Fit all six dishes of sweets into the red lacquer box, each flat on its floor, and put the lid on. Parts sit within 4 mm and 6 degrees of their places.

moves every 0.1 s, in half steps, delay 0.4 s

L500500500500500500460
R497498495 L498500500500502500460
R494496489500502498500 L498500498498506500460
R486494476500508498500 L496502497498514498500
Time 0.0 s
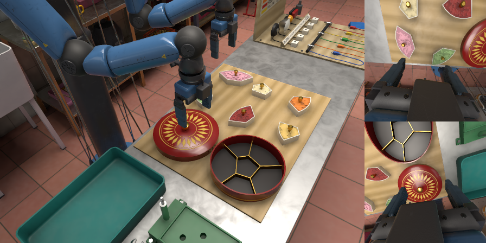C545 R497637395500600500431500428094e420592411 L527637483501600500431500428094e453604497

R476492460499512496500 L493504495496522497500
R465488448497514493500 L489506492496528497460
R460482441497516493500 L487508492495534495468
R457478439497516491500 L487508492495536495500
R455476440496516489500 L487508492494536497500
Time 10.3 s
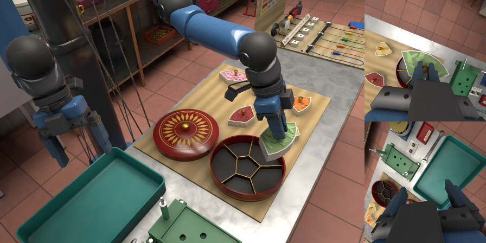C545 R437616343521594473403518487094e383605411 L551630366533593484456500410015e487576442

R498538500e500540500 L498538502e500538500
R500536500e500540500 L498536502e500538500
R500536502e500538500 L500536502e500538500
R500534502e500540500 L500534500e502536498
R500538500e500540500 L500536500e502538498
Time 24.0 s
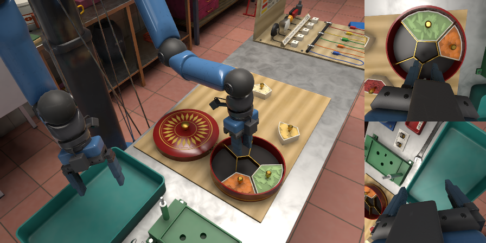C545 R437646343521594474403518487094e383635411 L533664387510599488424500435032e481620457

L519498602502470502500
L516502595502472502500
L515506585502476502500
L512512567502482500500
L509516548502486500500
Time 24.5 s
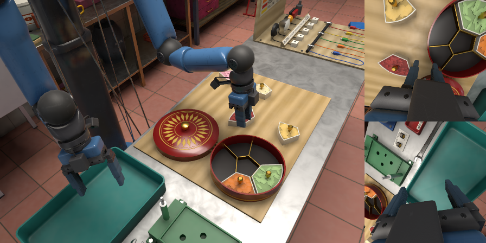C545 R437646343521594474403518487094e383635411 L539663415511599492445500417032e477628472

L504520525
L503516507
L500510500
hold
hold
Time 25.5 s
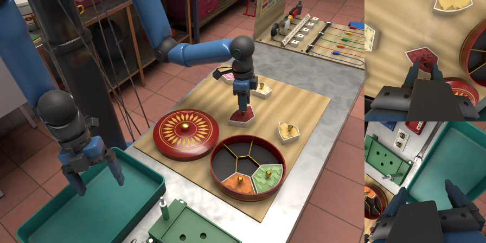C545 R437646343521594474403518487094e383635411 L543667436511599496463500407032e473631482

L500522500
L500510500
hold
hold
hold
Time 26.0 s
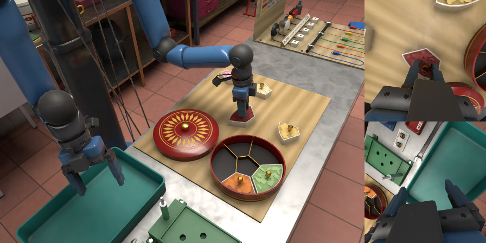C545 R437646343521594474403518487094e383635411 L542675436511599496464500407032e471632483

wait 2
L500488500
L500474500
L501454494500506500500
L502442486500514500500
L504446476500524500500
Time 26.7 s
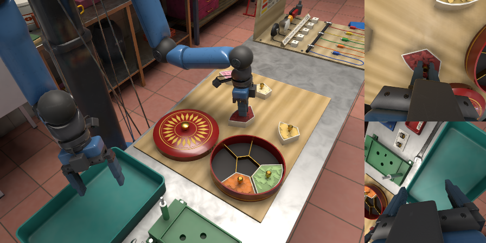C545 R437646343521594474403518487094e383635411 L542676436511599496464500407015e471632483

L507458469500530500500
L507470465500534500500
L507480465500536500500
L505486464500538500500
L506492462500538500500
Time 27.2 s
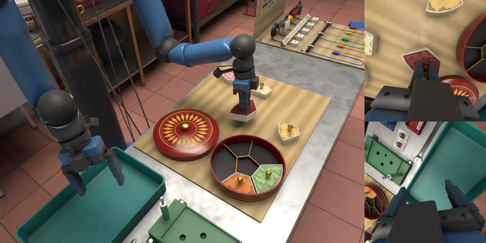C545 R437646343521594473403518487094e383635411 L543664433511599494454500411015e474631480

L508494463500536500500
L507496465500536500500
L507496465500536500500
L505496464500536500500
L506496462498538500500
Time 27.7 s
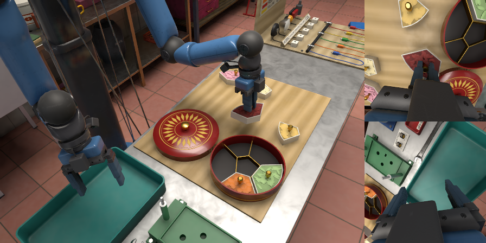C545 R437646343521594474403518487094e383635411 L545659423508599491427500432015e480627474

L506496462498538500500
L505496464500536500500
L507494465500536500500
L507494465500536500500
L505496464500536498500
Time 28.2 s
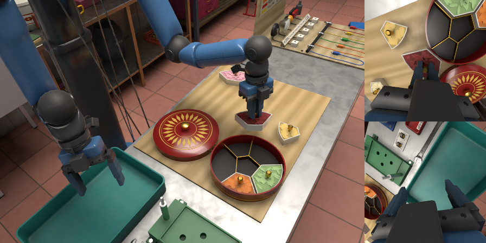C545 R437646343521594474403518487094e383635411 L547658413505599489408500461015e485624469

L506496462498538498500
L507496465498538500500
L507494465500536500500
L505496464500536500500
L505498466500534500500
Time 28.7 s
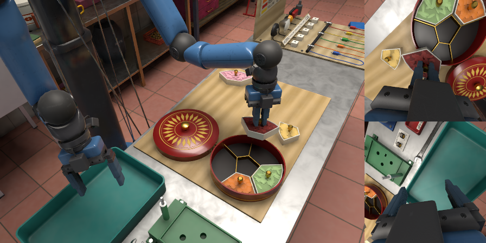C545 R437646343521594474403518487094e383635411 L549658403501599489400500495015e490618462

L505502470500530500500
L504506476500524500500
L502510484500518500500
L503512490498510500500
L501514496
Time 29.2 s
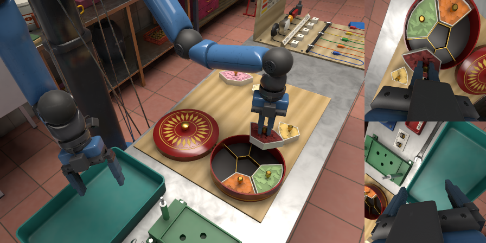C545 R437646343521594474403518487094e383635411 L550657393497599489405500530015e495611455

L500508500
hold
L500500502
hold
hold
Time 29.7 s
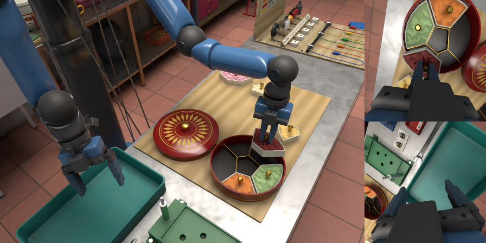C545 R437646343521594474403518487094e383635411 L551660389495599489410500543015e497608452

L500510500502502498500
L500524500
L500538500
L500546502
L500544502
L500538500
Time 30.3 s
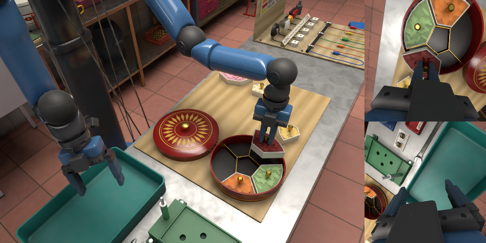C545 R437646343521594474403518487094e383635411 L551662389495599490410500544015e497608452

L500524500
L500512500
L500506500
hold
hold
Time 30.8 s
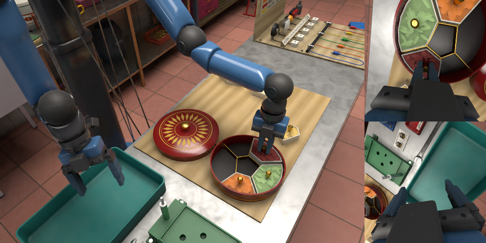C545 R437646343521594474403518487094e383635411 L551674390495599490410500544015e497608451

R500500500
L498502500500500500517
hold
L500500500
hold
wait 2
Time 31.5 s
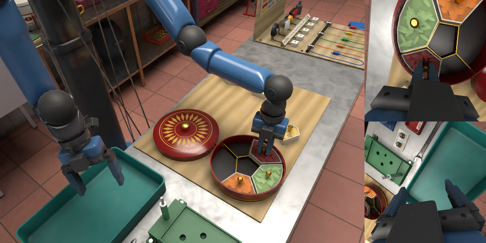C545 R437646343521594474403518487094e383635411 L551675389496599490410501544015e497607451

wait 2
L500488500
L499476504500498500500
L497464518500494500500
L496458540500488502500
L496468568498478502500
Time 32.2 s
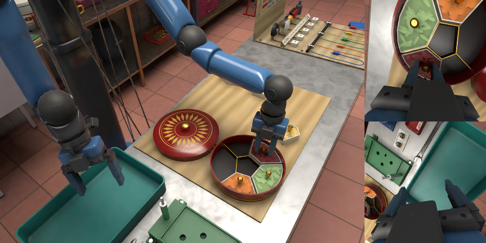C545 R437646343521594474403518487094e383635411 L551675389496599490410500544032e497607451

L494482592496470501500
L492492604498466502500
L492494606498466502500
L492496604498466502500
L492498604498464502500
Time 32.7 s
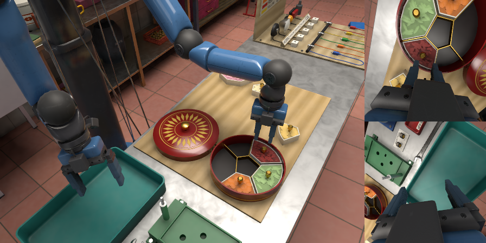C545 R437646343521594474403518487094e383635411 L551666398496599488406501535032e494614458

L492498604498464502500
L492498604496466499500
L492498604496466499500
L492496604498466500500
L494496604498466500500
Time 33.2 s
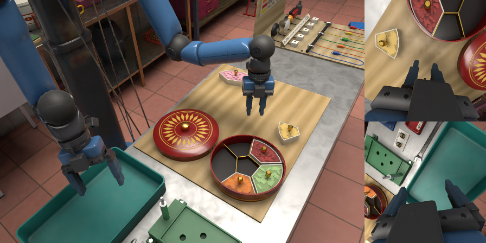C545 R437646343521594474403518487094e383635411 L549664426500599484400500503032e484627477

L494498604498466500500
L494498602498466500500
L494498604498466500500
L494498604498466500500
L494498604498466498500
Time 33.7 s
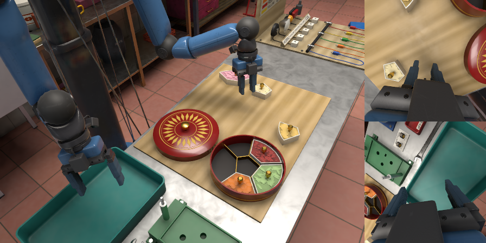C545 R437646343521594474403518487094e383635411 L547663455506598482404500471032e472633490

L493502598498468498500
L495506586498472498500
L498512568500478498500
L498518550500484500500
L498520526500492500500
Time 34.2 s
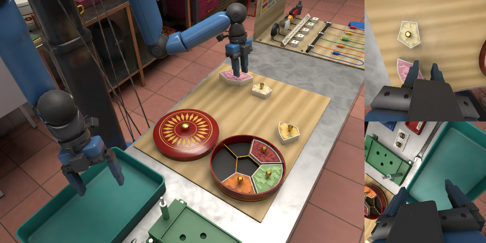C545 R437646343521594474403518487094e383635411 L545663483513597482419500442032e463635497

L499518508
L500510500502500500500
hold
hold
hold
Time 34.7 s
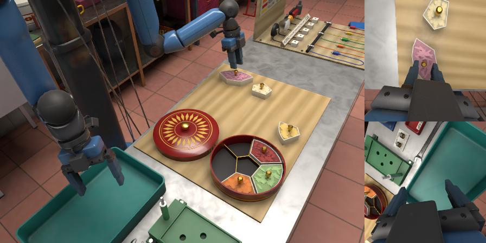C545 R437646343521594474403518487094e383635411 L544666500517597483431499428032e459635499

L500514502
L502528502
L500534502
L500532502500500500468
L500522500
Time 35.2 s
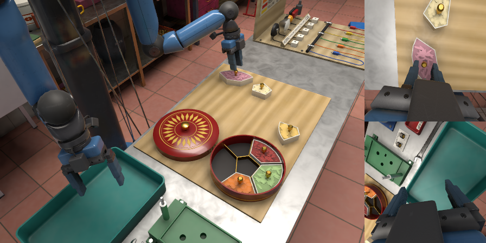C545 R437646343521594474403518487094e383635411 L544668500517597483431500428032e459635499

L500510500
L498504500
hold
hold
hold
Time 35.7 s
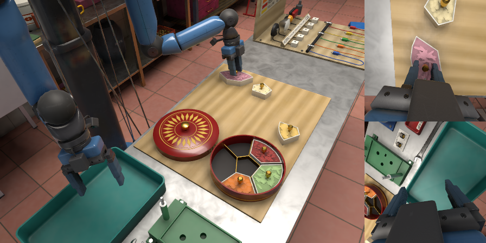C545 R437646343521594474403518487094e383635411 L544675500517597483431500428032e457635498

hold
hold
L500486500
L499474494500498498500
L496468473500488498500
L489466452500478500500
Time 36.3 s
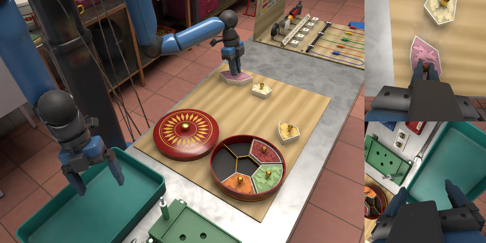C545 R437646343521594474403518487094e383635411 L544676500517597483431500428015e457635498

L486468431500472502500
L484474417498466500500
L481482412498464500500
L481486412498462500500
L483488412500462500500
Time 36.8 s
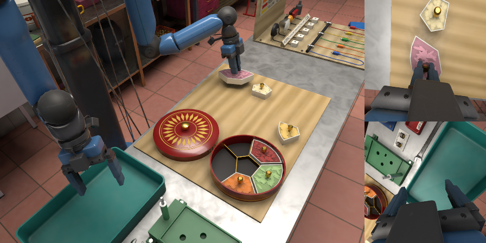C545 R437646343521594473403518487094e383635411 L542669493519597486440501420015e455635498

L481490412500462500500
L481490412498462500500
L481492412498464502500
L481492412498464502500
L481490412498462500500
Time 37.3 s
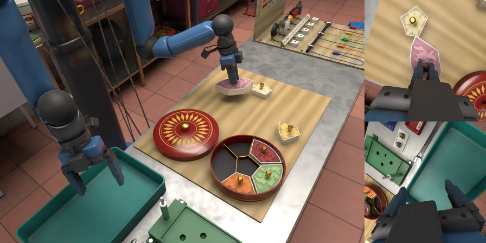C545 R437646343521594473403518487094e383635411 L537664466524597495474501403015e454635496

L481490412498462500500
L479490412498462500500
L479490412500462500500
L481490412500462502500
L481490412498462502500
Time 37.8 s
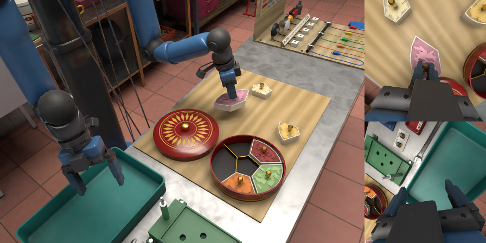C545 R437646343521594473403518487094e383635411 L532662444524597502506500400015e459635491

L479490412498462500500
L479490412500462500500
L481490412498462500500
L479490412498464500500
L479490414498464500500
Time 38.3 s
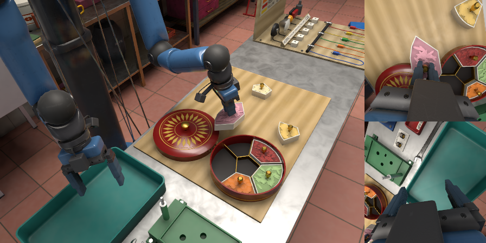C545 R437646343521594473403518487094e383635411 L526660418522597511544500410015e469630472

L480492418500464500500
L483496427500468500500
L485502439498474500500
L489508454498482500500
L493512477498490500500
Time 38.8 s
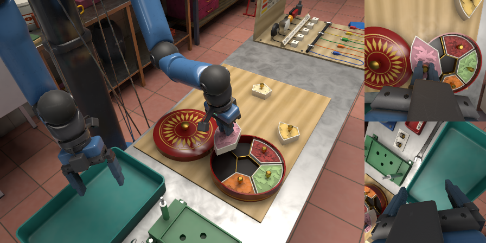C545 R437646343521594473403518487094e383635411 L521658396518597517570500429015e474622456

L497514491
L500510500
hold
hold
hold
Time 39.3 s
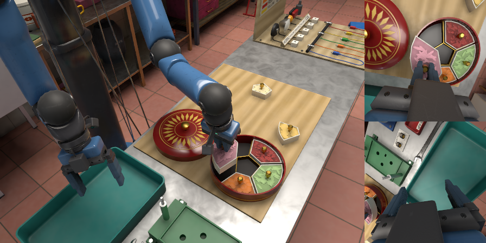C545 R437646343521594474403518487094e383635411 L518660383514597520582500443015e476613443

L498510500500500502500
L498524498
L498536500
L498544500
L498544500
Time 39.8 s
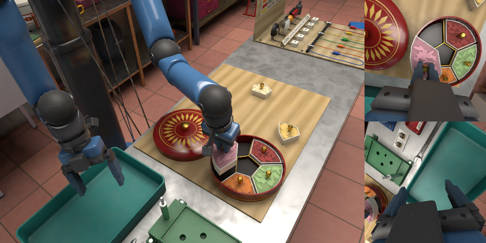C545 R437646343521594474403518487094e383635411 L518661383514597519582499442015e476613444

L500536500
L500524500500500500500
L500514502
L500504500
hold
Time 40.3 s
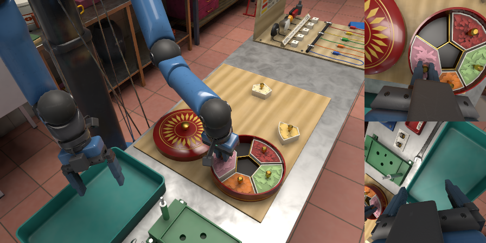C545 R437646343521594474403518487094e383635411 L518672383513597519582500443015e476614444

hold
L500498500500500500517
hold
hold
hold
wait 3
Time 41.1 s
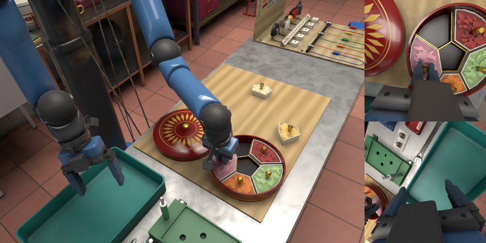C545 R437646343521594474403518487094e383635411 L518674383513597519582500443015e476613444

hold
L500488502
L501474504
L509460518500502500500
L519454537500504500500
L532462566498508502500
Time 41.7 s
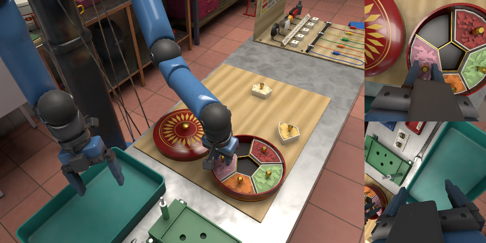C545 R437646343521594474403518487094e383635411 L518674383513597519582500443032e476613444

L545476586497512504500
L552488595497512504500
L552494597498512502500
L550496597500512502500
L550496595500512502500
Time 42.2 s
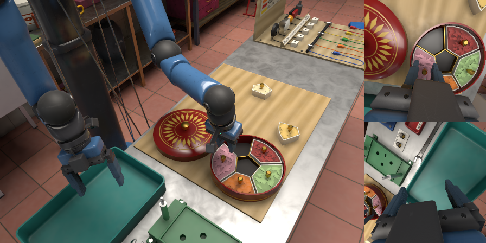C545 R437646343521594474403518487094e383635411 L522665391514597518580500440032e476618450

L550498595500512502500
L550500597500512502500
L550500597498512502500
L550498595498512502500
L550498595498512502500
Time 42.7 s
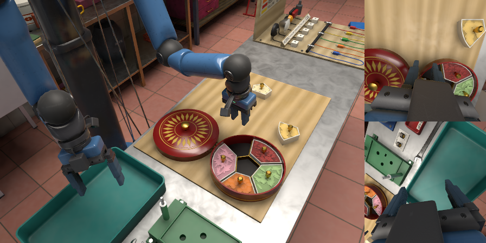C545 R437646343521594474403518487094e383635411 L536662417513598514572500431032e478626467

L550498595500512502500
L550500595500512502500
L549500592500512502500
L545502588500512502500
L542506581498512502500
